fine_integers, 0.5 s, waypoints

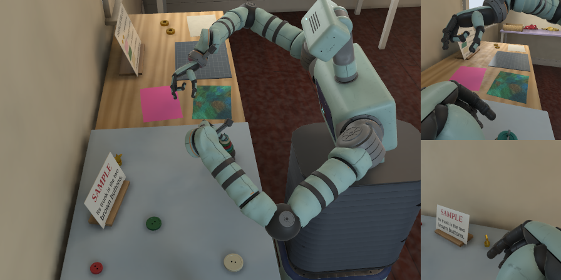R 594 -63 181, -3 74 -67, 100 4 0, 28, tips 12 11 105, 12 67 106, 5 36 62. L 490 65 125, -61 -40 -68, -55 83 0, 22, tips 13 -15 104, 13 -64 105, 6 -37 62. Base. Camera 579 1051 994, -4 -74 -67, -100 7 -1
59441,-6289,18126,-16879,-17524,-7504,2806,1236,1115,10455,1226,6730,10568,525,3633,6232,49019,6529,12521,6758,-22406,2931,2240,1281,-1521,10396,1293,-6387,10511,551,-3654,6245,0,0,0

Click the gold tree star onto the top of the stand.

59410,-6266,18142,-16884,-17530,-7498,2814,1243,1106,10455,1233,6663,10567,527,3630,6189,51991,8649,15898,9997,-21334,4409,2251,1293,-1507,10398,1299,-6339,10509,554,-3663,6182,-2,-7,-4
